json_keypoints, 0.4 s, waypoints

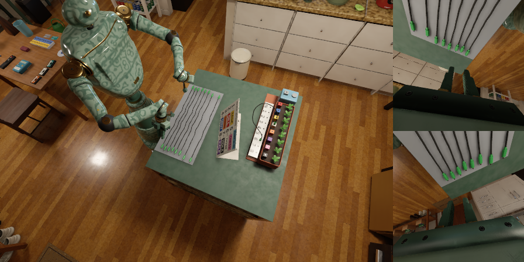R 467 -289 1048, 3 -52 -85, 98 -16 13, 22. L 473 170 1051, 3 50 -87, -99 -12 -10, 22. Base. Camera 939 -589 2093, -24 36 -90, 92 39 -9
{"right": {"points": [463.5, -226.4, 1149.8, 446.0, -285.9, 1044.9, 487.3, -292.5, 1050.3]}, "left": {"points": [469.8, 110.0, 1155.1, 452.0, 167.2, 1049.0, 494.0, 172.2, 1053.1]}, "base": [0.0, 0.0, 0.000]}

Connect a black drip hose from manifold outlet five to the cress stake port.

{"right": {"points": [439.2, -222.3, 1023.9, 417.8, -305.5, 937.5, 460.0, -305.2, 937.0]}, "left": {"points": [439.2, 137.0, 1019.6, 417.8, 222.1, 935.0, 460.3, 221.8, 934.6]}}
